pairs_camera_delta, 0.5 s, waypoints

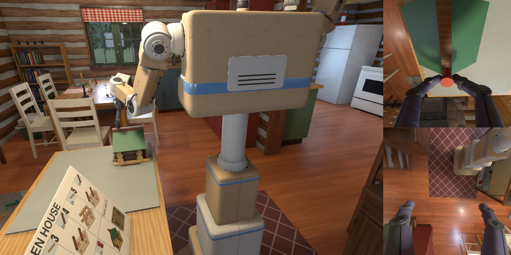R 468 -384 1065, 1 92 40, -97 10 -22, 126, tips 0 -74 146, 0 74 147. L -397 -19 1124, -25 91 33, 24 39 -89, 17, tips 0 17 146, 0 -17 147. Base. Camera 635, -1 -92 -40

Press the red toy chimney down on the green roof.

R: position x=+0 y=+0 z=+0 rotation rx=+0.0 ry=+0.0 rz=+0.1 index index_x=+0 index_y=+0 index_z=+0 | L: position x=+0 y=-3 z=-1 grip=-17 thumb thumb_x=+0 thumb_y=-10 thumb_z=-4 index index_x=+0 index_y=+16 index_z=-6
